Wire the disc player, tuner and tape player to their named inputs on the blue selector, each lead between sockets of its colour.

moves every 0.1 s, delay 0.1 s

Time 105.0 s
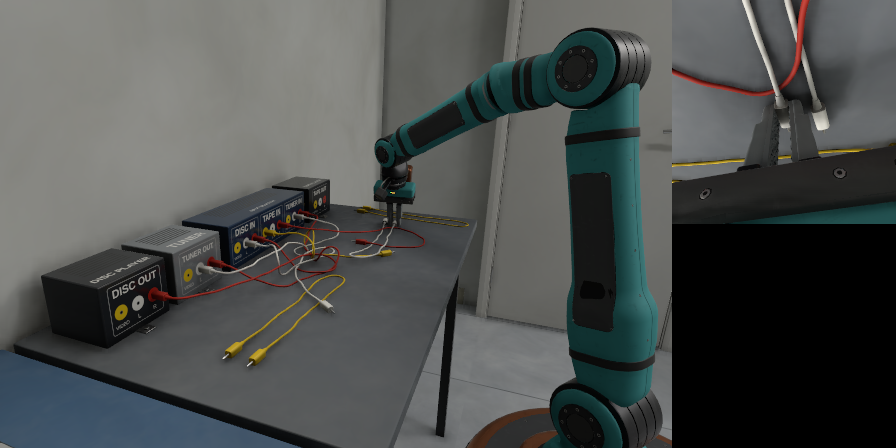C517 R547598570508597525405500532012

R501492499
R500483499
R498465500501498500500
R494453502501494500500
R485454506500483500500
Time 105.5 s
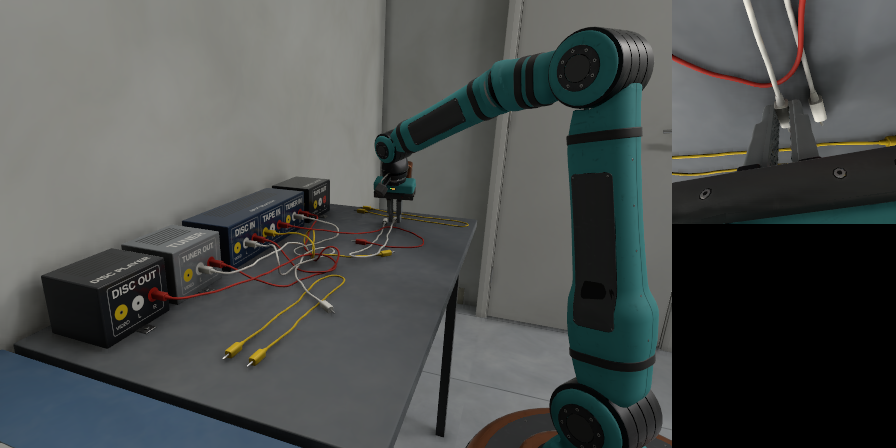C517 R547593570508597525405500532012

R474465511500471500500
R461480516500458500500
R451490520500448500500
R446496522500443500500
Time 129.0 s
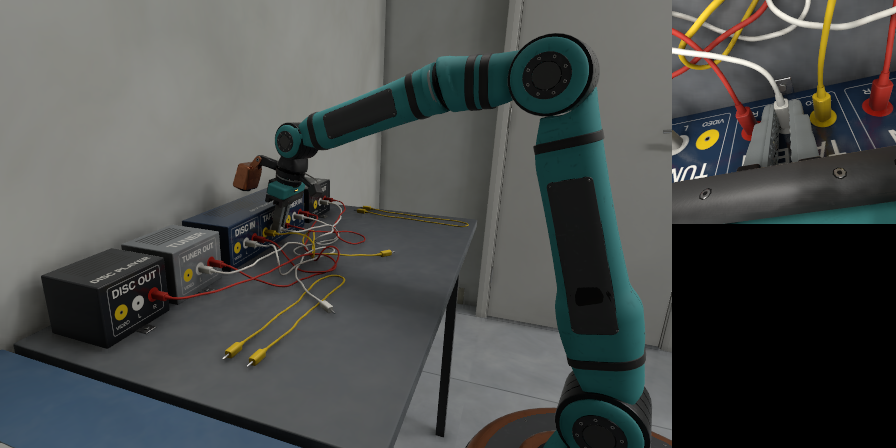C517 R466588524476596510462500408012

hold
hold
R501498499500500500500
R502496499
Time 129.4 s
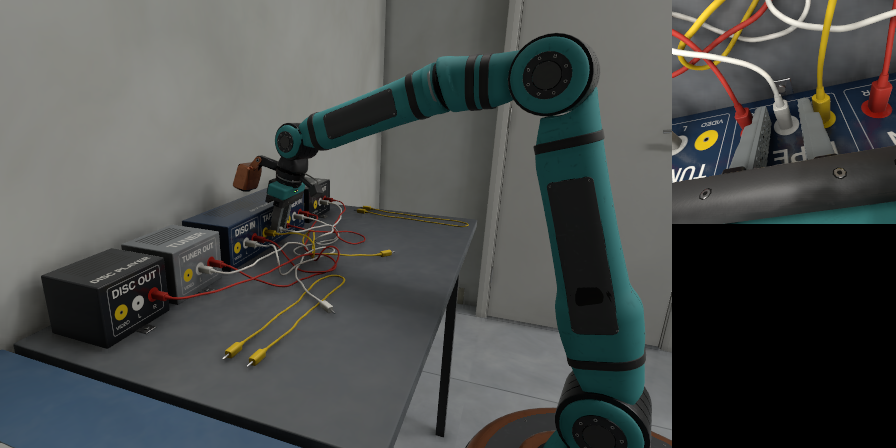C517 R466588523476596510463500407028

R504490498
R507482496500501500500
R511477495500504500500
R517477494500509500500
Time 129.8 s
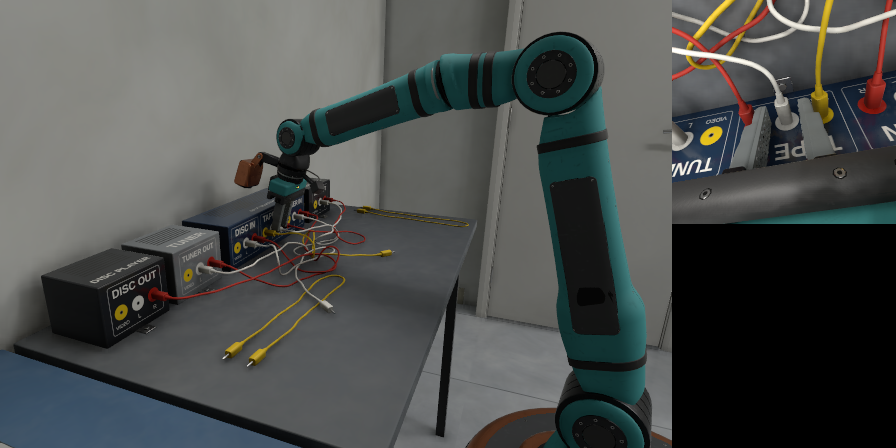C517 R468585523476597510462500408028

R527484493500521500500
R538490491500535500500
R549496489500548500500
R555498487500555500500
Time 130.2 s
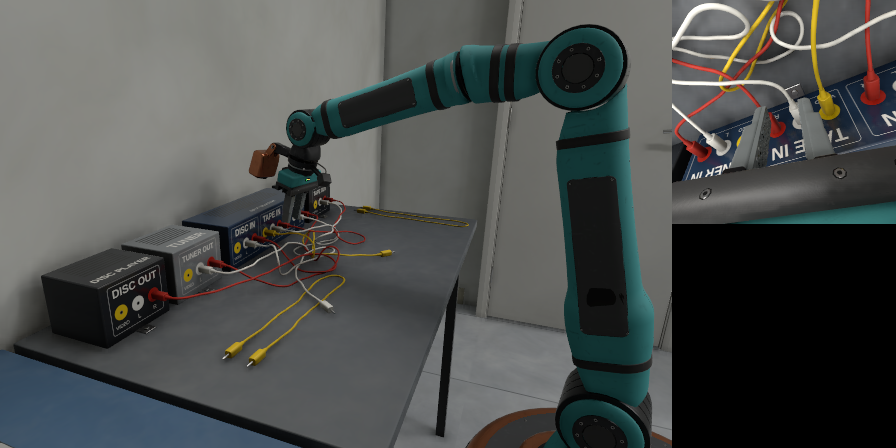C517 R477580521479597516438500421028

R560499487499560499500
R562499486499562499500
R563499487499564499500
R563499486500564499500
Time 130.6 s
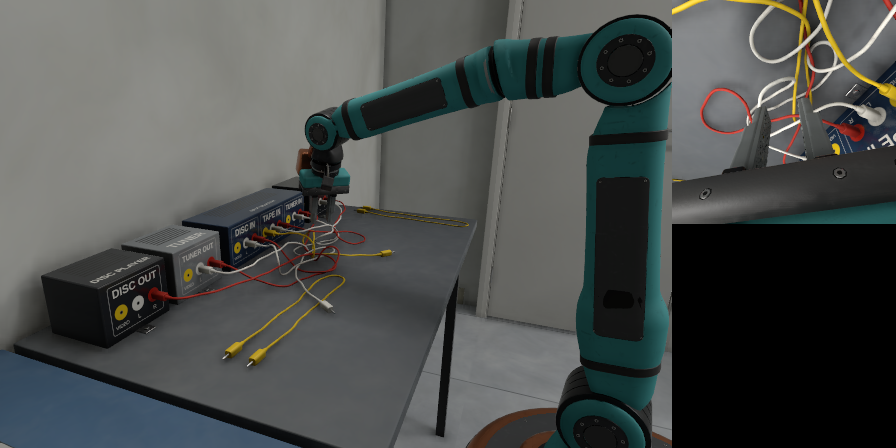C517 R497580517494597524402499479028

R564499487500565499500
R564499486500564499500
R562499486499562499500
R558500487499558499500
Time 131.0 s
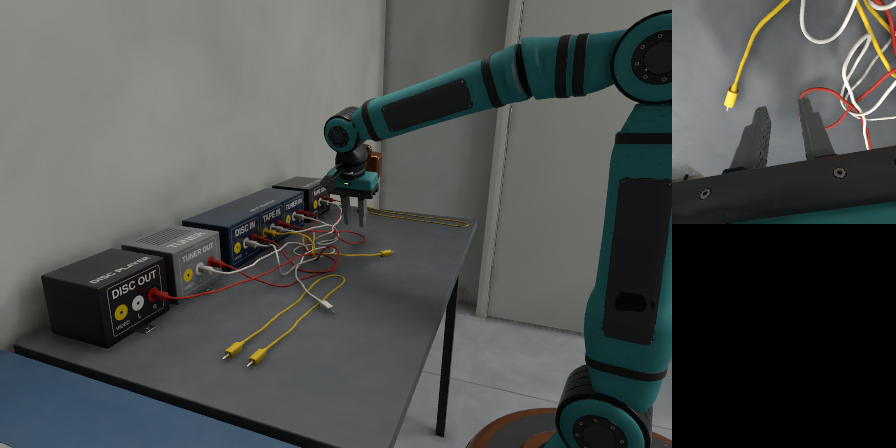C517 R518580512512597522414499551028

R546505490499546499500
R533510492499533499500
R518514495500519499500
R509515497
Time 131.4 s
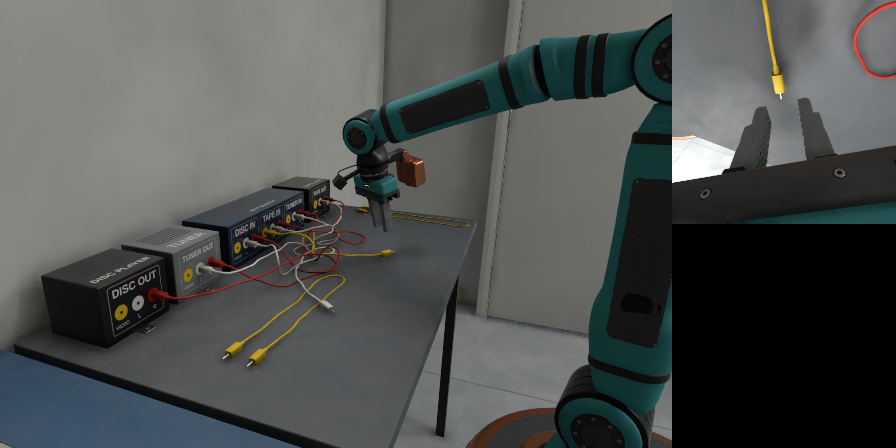C517 R532582509521597512451500587028

R503510499500503500500
hold
hold
hold
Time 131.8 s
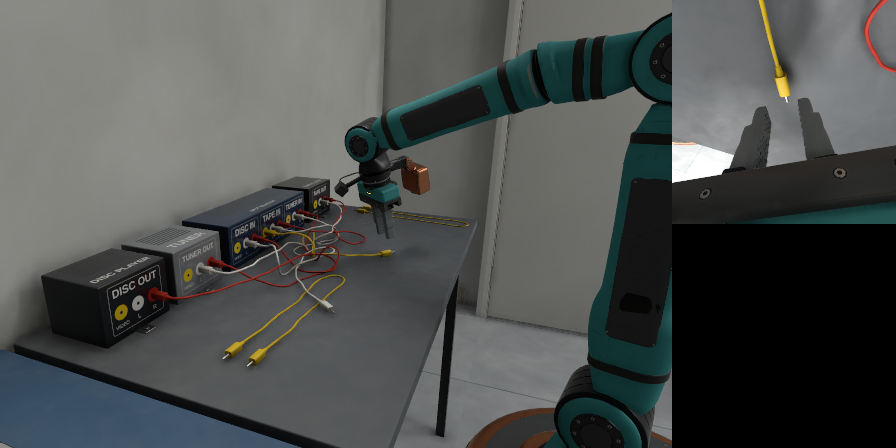C517 R534585509521597511455500589028

R501501499
R501505500
R501513500500500499500
R501521500
R500526500501500499500
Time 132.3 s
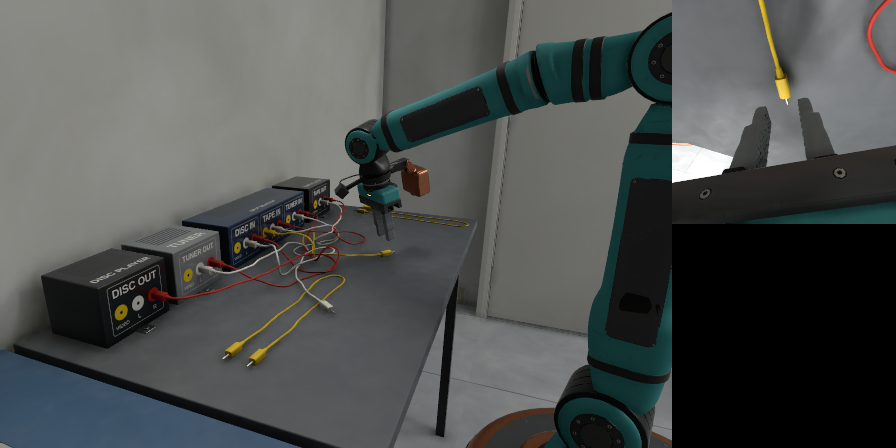C517 R534587509522597511455500589028

R501527500
R501521499
R501513499
hold
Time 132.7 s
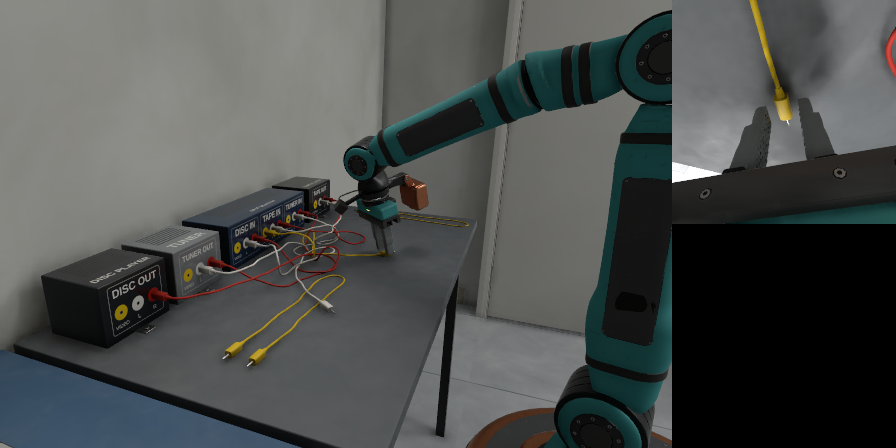C517 R534596509523597512455500589028

hold
hold
R500499499500500500472
hold
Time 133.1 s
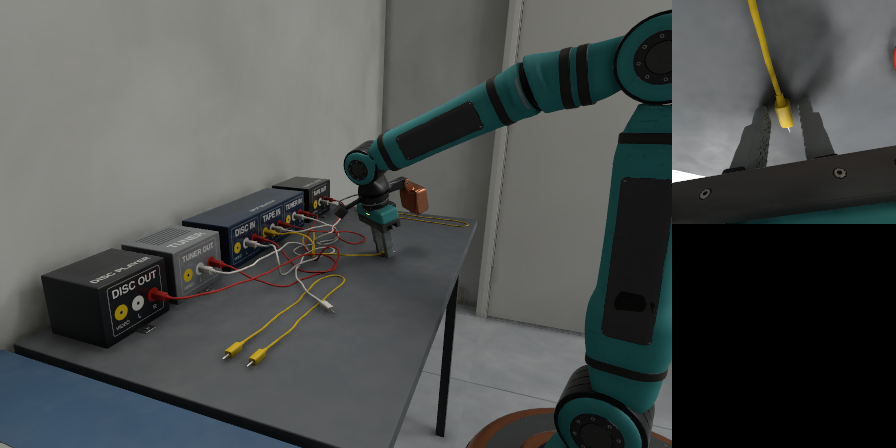C517 R534598509523597512455500589028

hold
hold
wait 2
R501492499
R501483500
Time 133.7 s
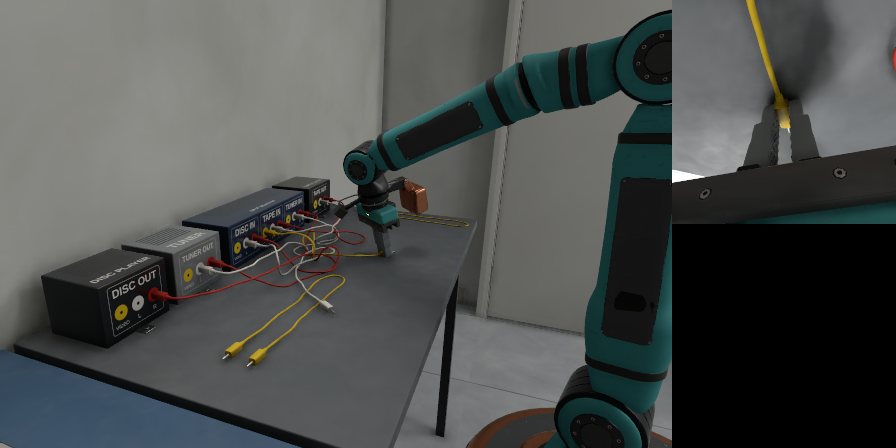C517 R534598509523597512455500589012

R500465502500497500500
R498453507500493500500
R492454519500482500500
R486467533500469500500
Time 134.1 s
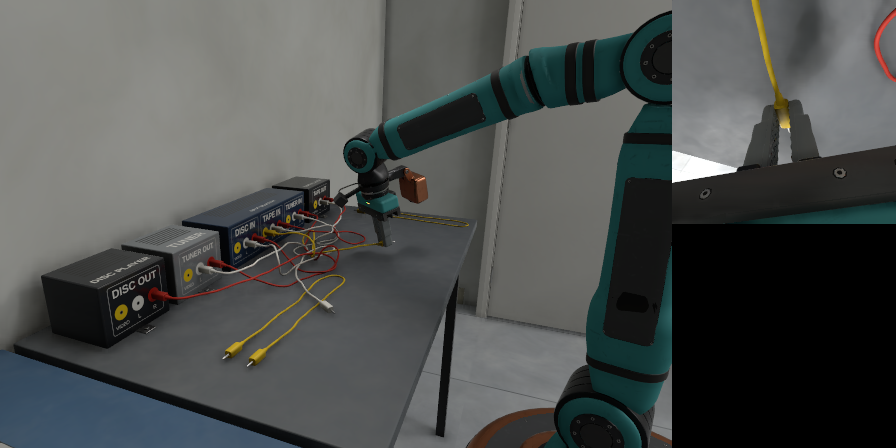C517 R533589510522597512452500588012

R479482548500456500500
R475492557500447500500
R473496561501443501500
R473499563501441501500
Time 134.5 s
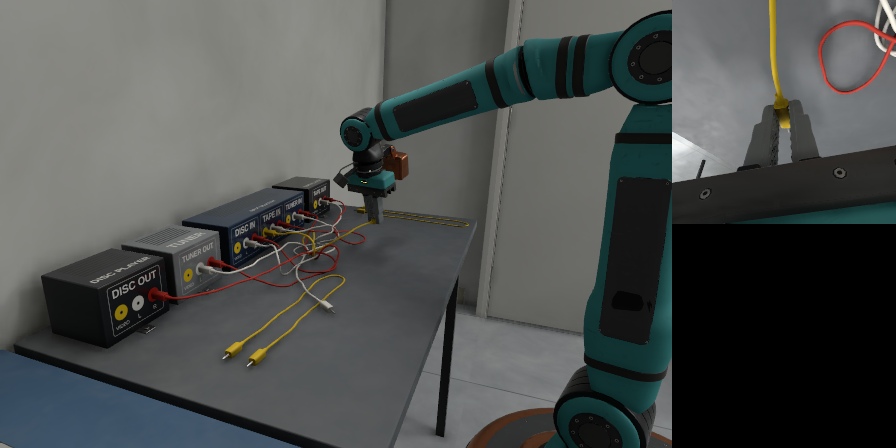C517 R527580523515597519419501559012

R473499562501442501500
R473499561501443501500
R473498560501444501500
R474498559501444501500
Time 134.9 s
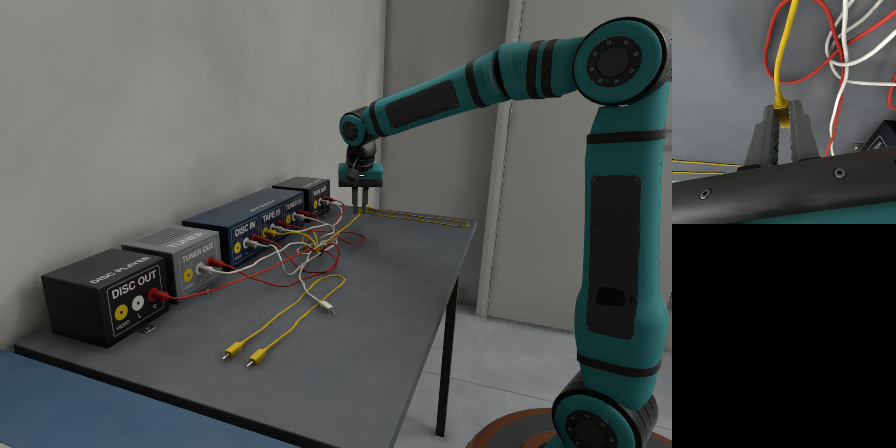C517 R518580544500597524400501496012

R474498559501444501500
R474499559501445501500
R476500556501448501500
R478501549501455501500
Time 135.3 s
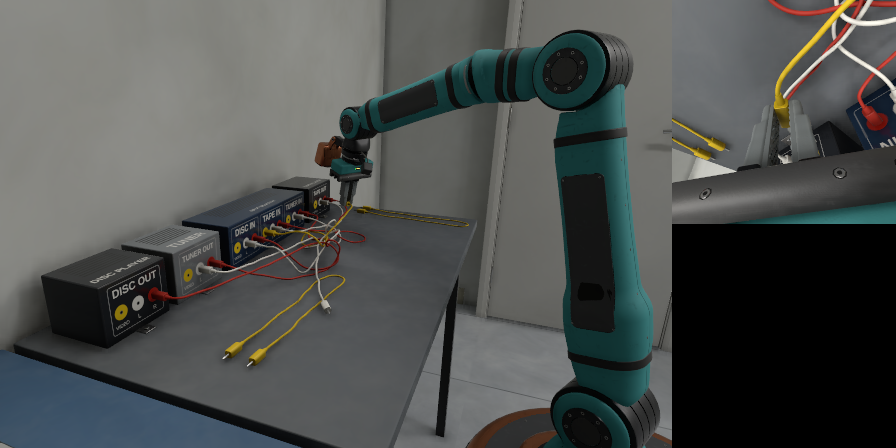C517 R509580564485597518423500436012

R479504539500464500500
R479512528500477500500
R479517518500488500500
R483517510
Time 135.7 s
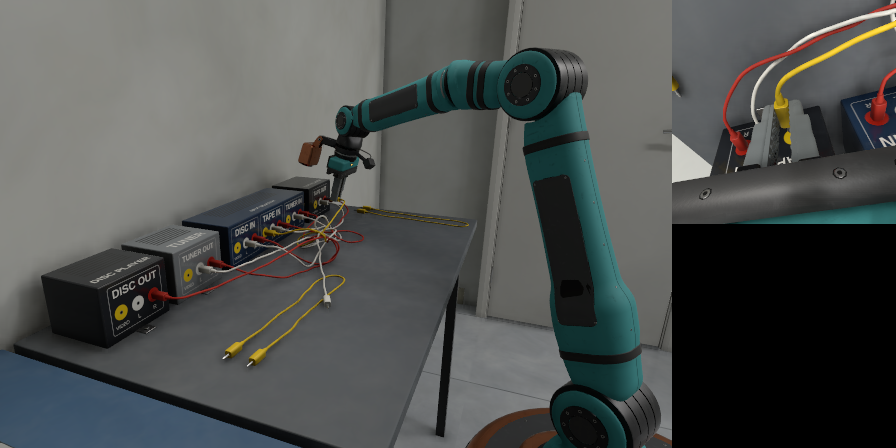C517 R502582579478597510459500409012

R489512505
hold
hold
hold
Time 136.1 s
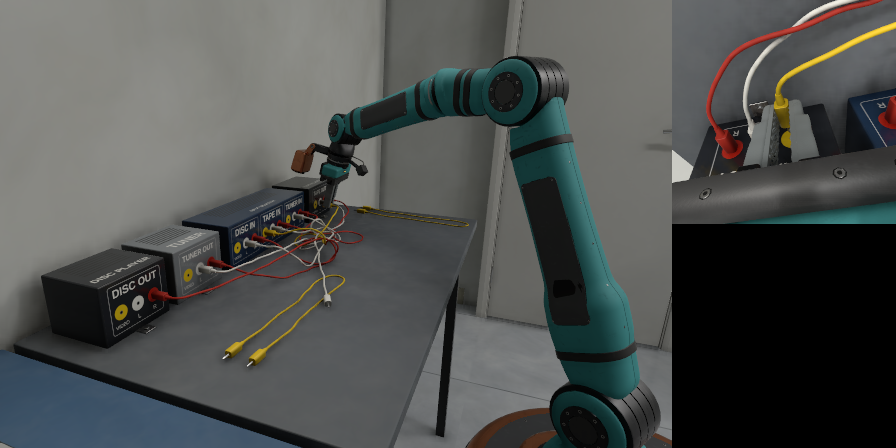C517 R497587582478597509462500408012

R500499499
R499499500
R497499500500500499500
R495498501
R494498501
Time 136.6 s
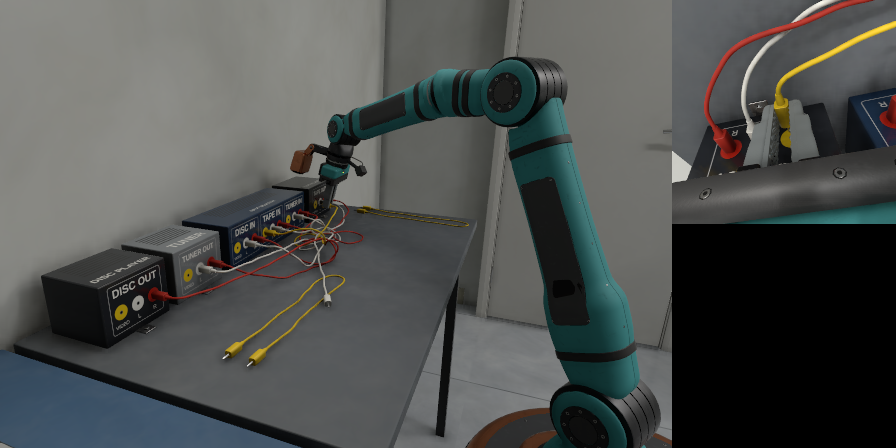C517 R496588582478597509462500408012

R494498501
R495499501
R495499502
R495498502
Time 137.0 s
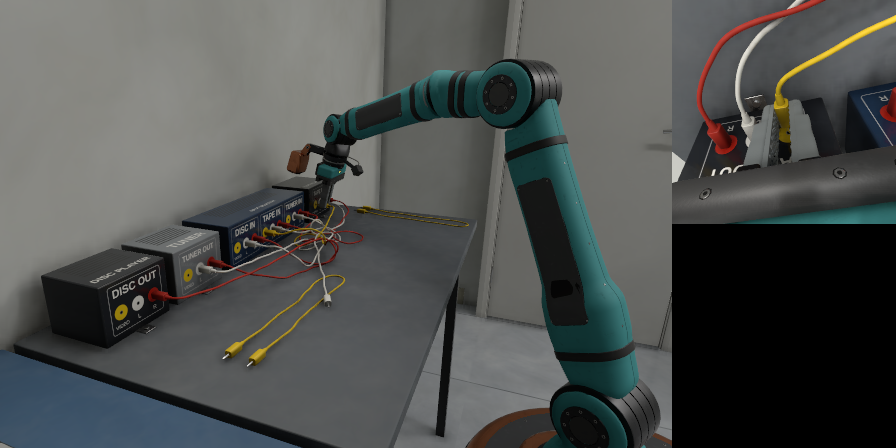C517 R494588583479597509462500408012

R495498502
R494498501
R494498501
R494498501
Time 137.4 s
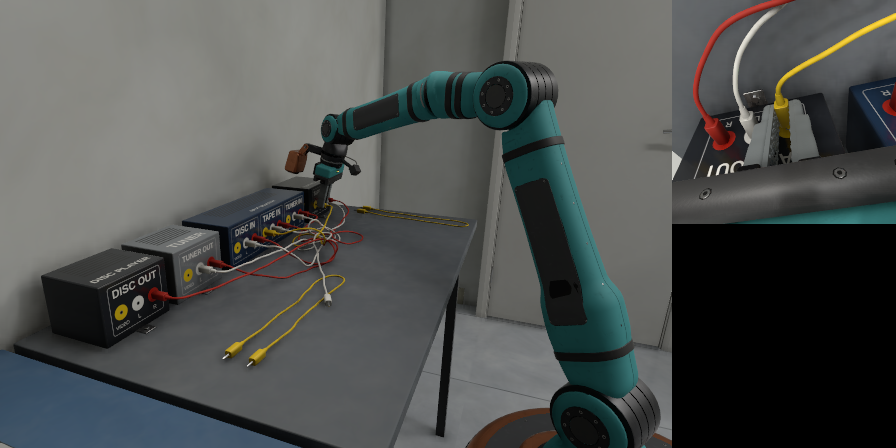C517 R492587583479597509462500408012

R493498501
R492499502
hold
R495499501
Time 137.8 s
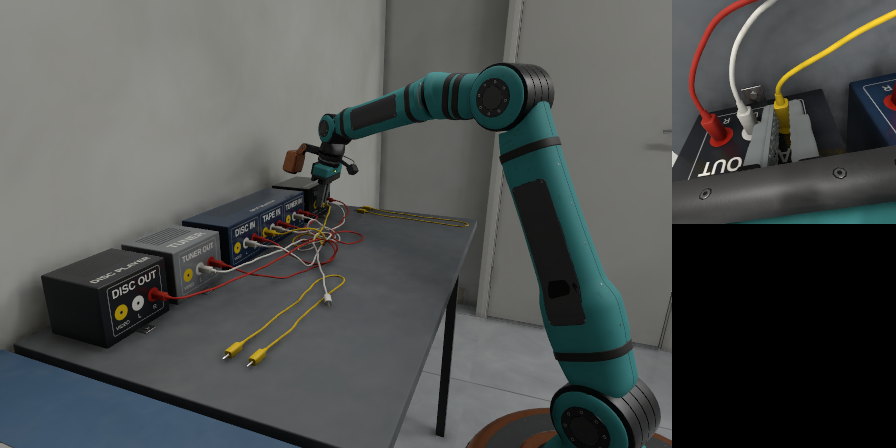C517 R491587584480598509462500408012

hold
hold
R498499499
R501499498
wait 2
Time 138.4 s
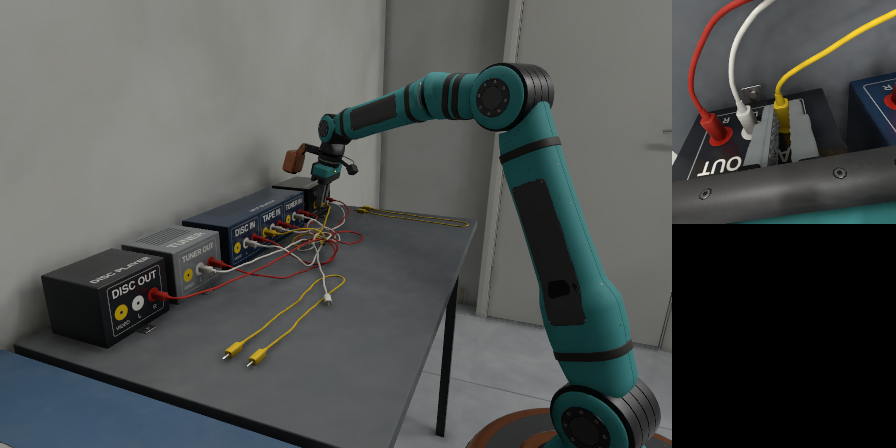C517 R491587584479597509461500408012

hold
R501498499500500500500
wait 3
R501498499500500500516
hold
hold
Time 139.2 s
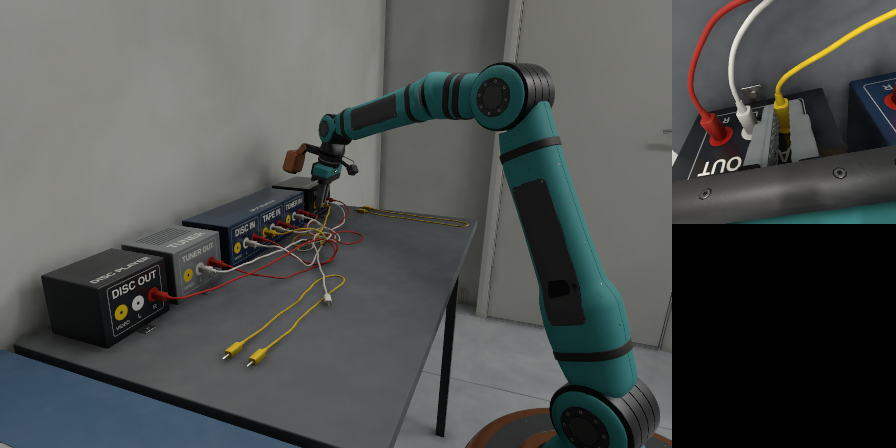C517 R491587584479597509461500408017

hold
R501496498
R503490497500499501500
R506483496
R511477497
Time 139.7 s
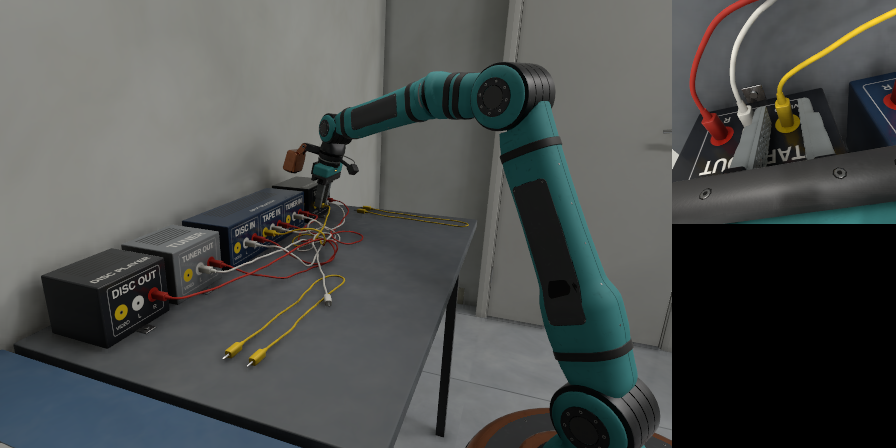C517 R491587584479597509461500408028

R517476502501501502500
R527483512502502504500
R538490524503503506500
R550497535504505509500
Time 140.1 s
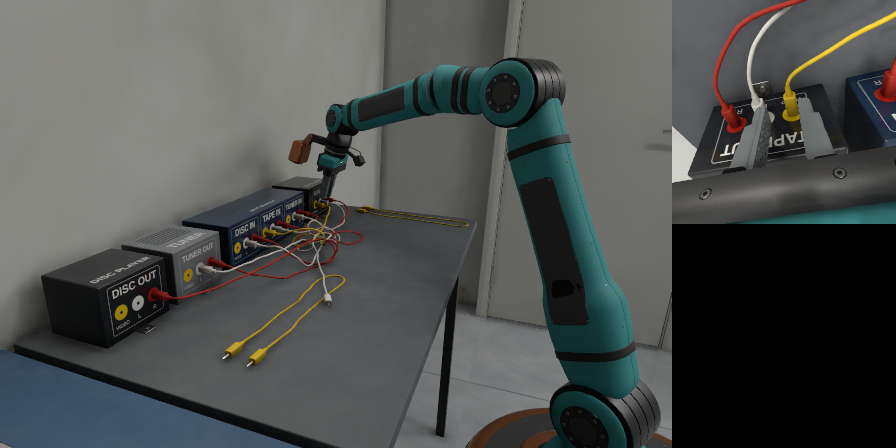C517 R496580585477597510461500408028

R558498541505506510500
R559498541505506510500
R551501535505505509500
R537507526504503506500
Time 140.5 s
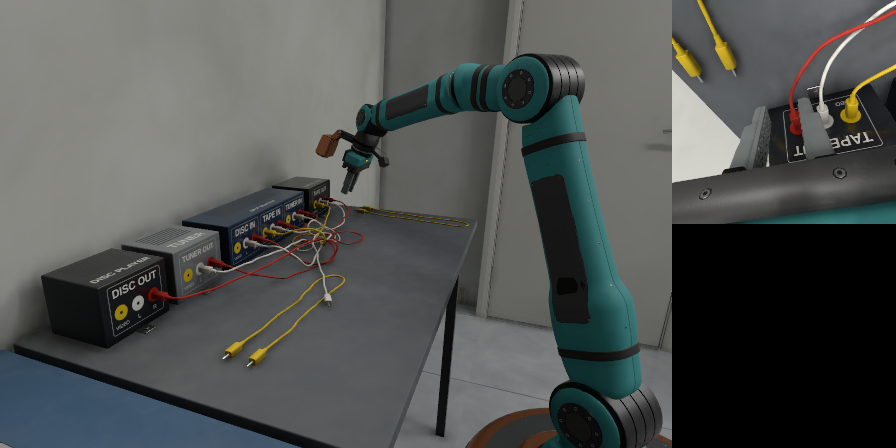C517 R514579597467593516456500410028

R523512515503502504500
R511514507
R504511502
hold
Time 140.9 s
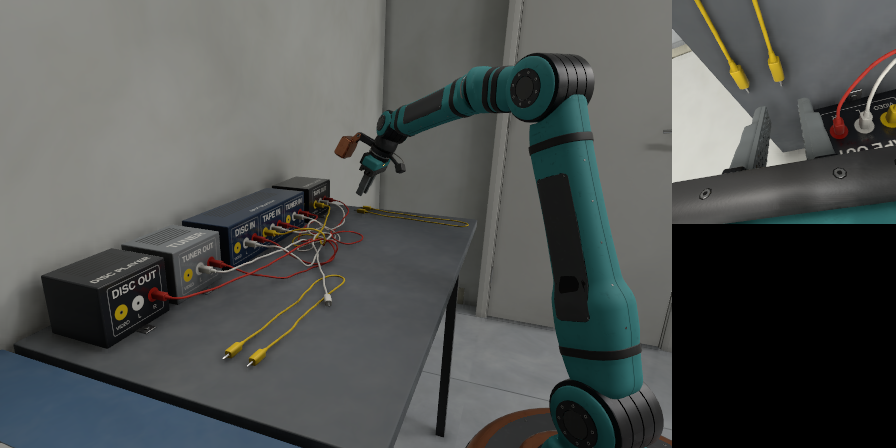C517 R523583604462590520453500412028

R501502499
hold
hold
hold
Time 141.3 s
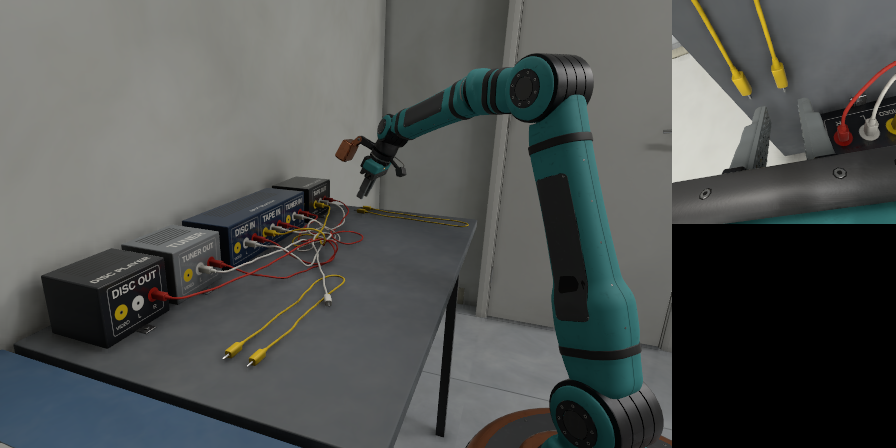C517 R524585605462590520453500412028

R501500499500500500497
R501504499500499500497
R501512499
R501520499
R501525499500499500500
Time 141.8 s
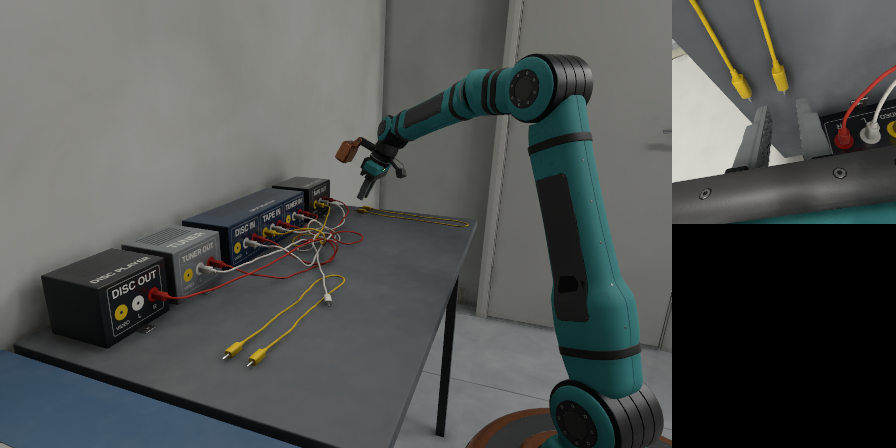C517 R524587605462590520454500411025

R501526498
R501520499
R501513499
hold
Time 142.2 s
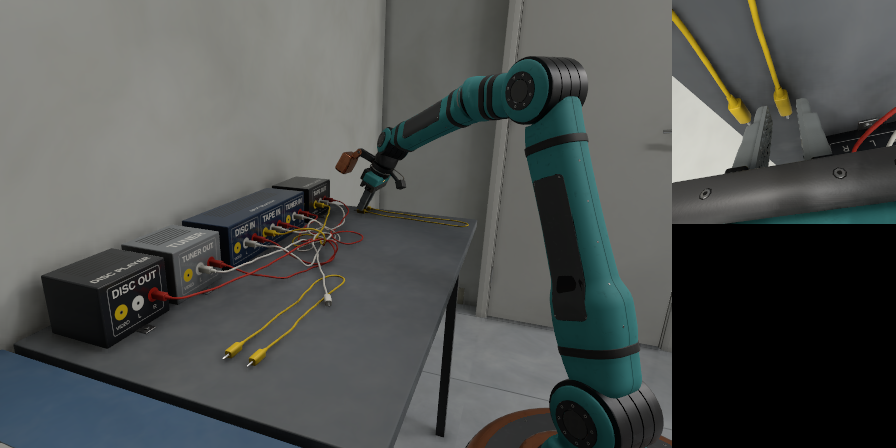C517 R524596605462590520454500411025

hold
hold
R501498498500500500475
hold
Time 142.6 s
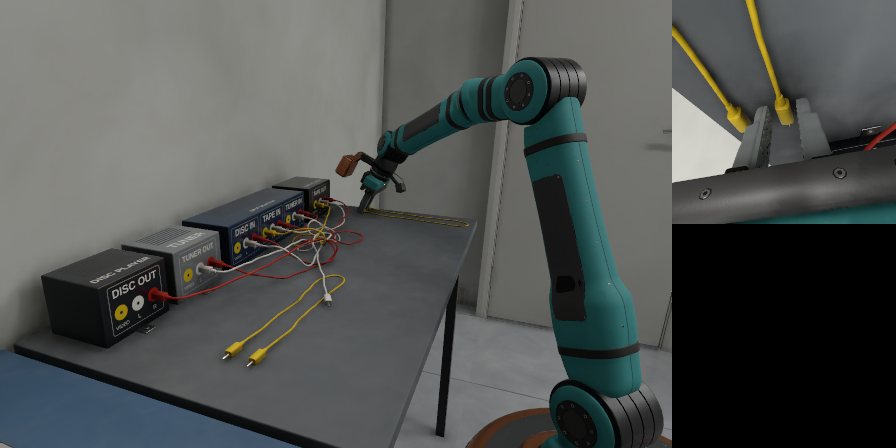C517 R524597605462590520454500411025

hold
R500498499
hold
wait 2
R501492499
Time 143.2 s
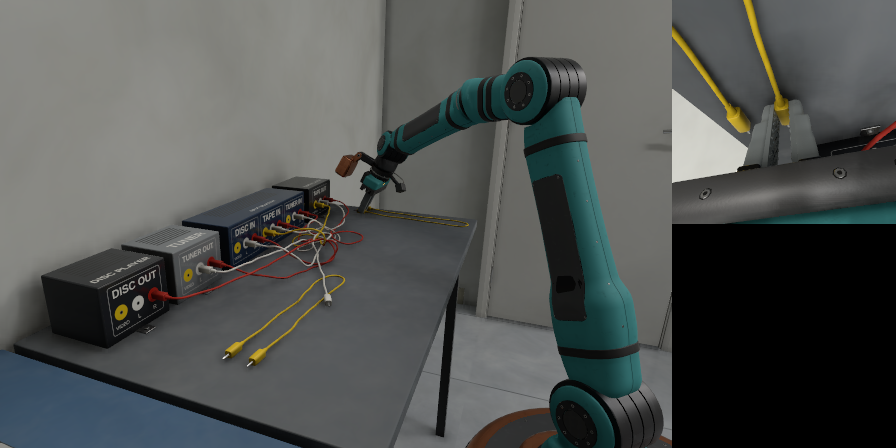C517 R524597604462590520454500411012

R501483499
R499465496
R496453491
R488453478500499500500
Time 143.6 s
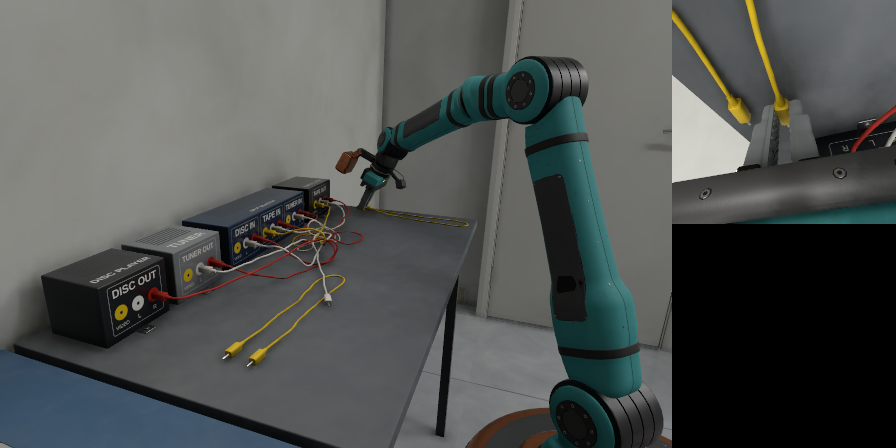C517 R524593604462590520454500411012

R479465463
R469480447500498500500
R463490435500497500500
R459496429
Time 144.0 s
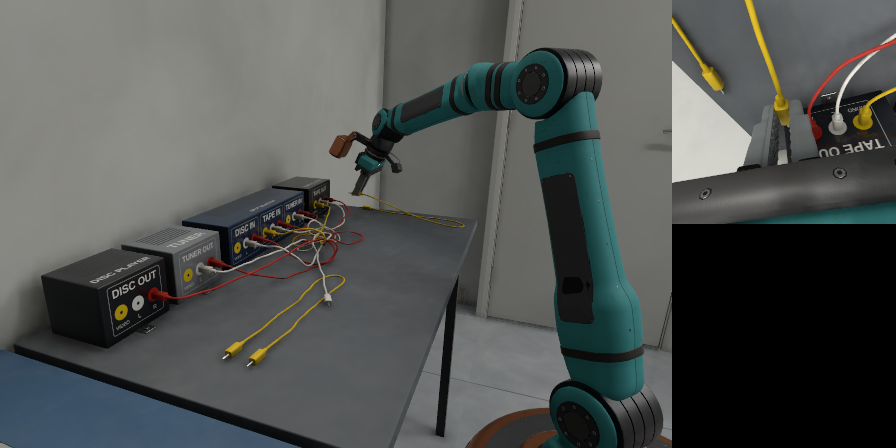C517 R518580594462590519455500411012

R458498427500497501500
R457499426500497500500
R457499426499497500500
R457499426499497500500
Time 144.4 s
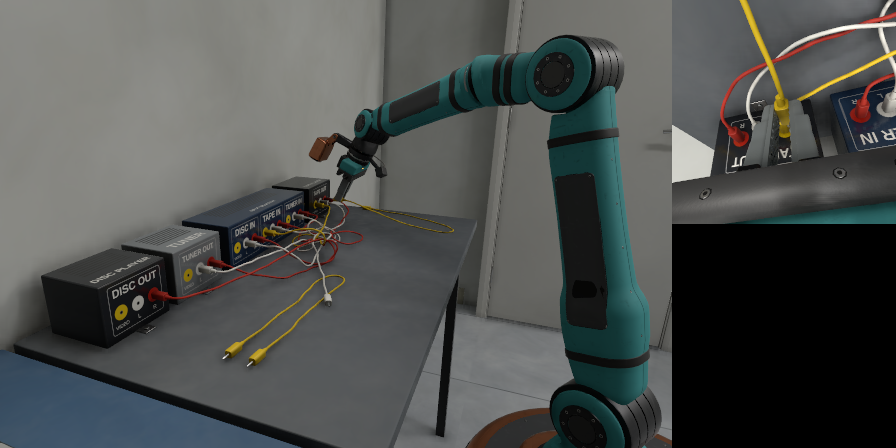C517 R504580571461590519458501409012

R460499429499497501500
R465499439
R471501452500498500500
R476509472
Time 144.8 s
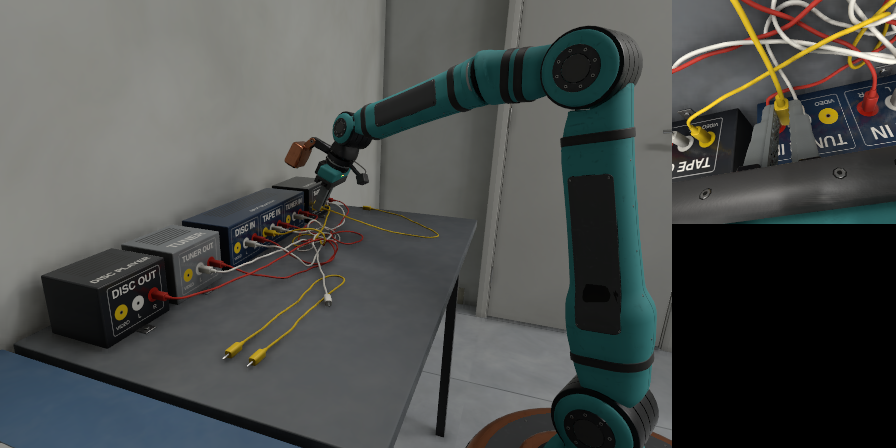C517 R489580547461590517461500408012

R479517488
R484518499
R489515501
R494507501
